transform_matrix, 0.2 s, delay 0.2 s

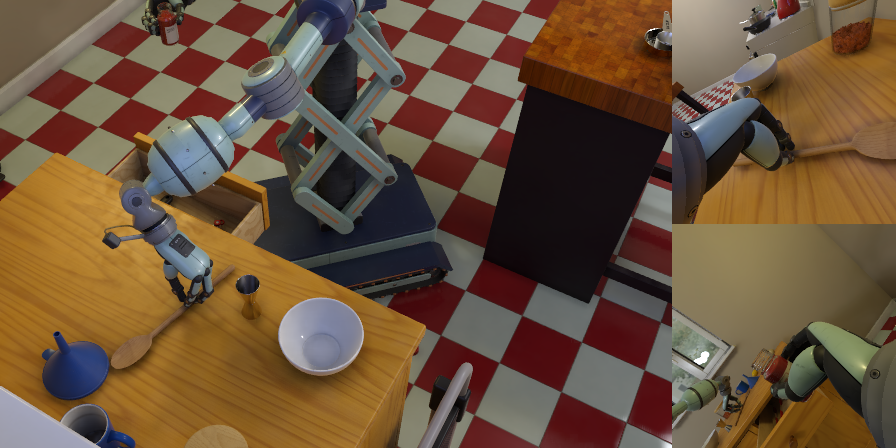R 426 -12 1011, 0 100 -1, 100 0 5, 36, tips 15 21 124, 21 72 125, 4 72 126, -12 72 122. L 493 733 918, 11 13 -99, 79 -62 0, 4, tips 15 -33 124, 23 -48 125, 6 -55 126, -10 -41 61. Camera 441 1560 2081, -17 -62 -77, -96 27 0
right matrix: -0.051 0.999 -0.004 0.426 0.006 0.005 1.000 -0.012 0.999 0.051 -0.006 1.011; gripper: 0.036; thumb: 0.015 0.021 0.124; index: 0.021 0.072 0.125; middle: 0.004 0.072 0.126; ring: -0.012 0.072 0.122
left matrix: 0.609 0.786 0.109 0.493 0.774 -0.618 0.133 0.733 0.172 0.003 -0.985 0.918; gripper: 0.004; thumb: 0.015 -0.033 0.124; index: 0.023 -0.048 0.125; middle: 0.006 -0.055 0.126; ring: -0.010 -0.041 0.061

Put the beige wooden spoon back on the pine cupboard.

right matrix: -0.051 0.999 -0.004 0.425 0.005 0.004 1.000 -0.012 0.999 0.051 -0.005 1.011; gripper: 0.021; thumb: 0.015 0.044 0.118; index: 0.021 0.062 0.123; middle: 0.004 0.064 0.123; ring: -0.012 0.067 0.121
left matrix: 0.516 0.844 0.144 0.489 0.839 -0.532 0.112 0.657 0.171 0.064 -0.983 0.962; gripper: 0.028; thumb: 0.015 -0.022 0.124; index: 0.024 -0.067 0.125; middle: 0.007 -0.068 0.125; ring: -0.010 -0.040 0.065
